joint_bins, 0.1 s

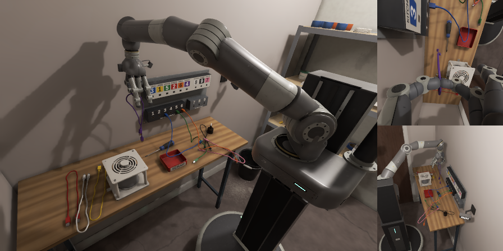R joints 43 57 -50 54 -105 -102 35, 382 -632 1185, 5 3 -100, -9 100 3, 0, tips 0 -11 157, 30 95 176, 0 7 158, -30 95 176. Torso joints 902. Base. Camera 660 164 1562, -52 -66 -55, -81 58 7

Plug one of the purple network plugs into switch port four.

118 119 121 141 121 134 114 0 128 128 128 128 128 128 128 128 128 128 128 128 128 128 128 128
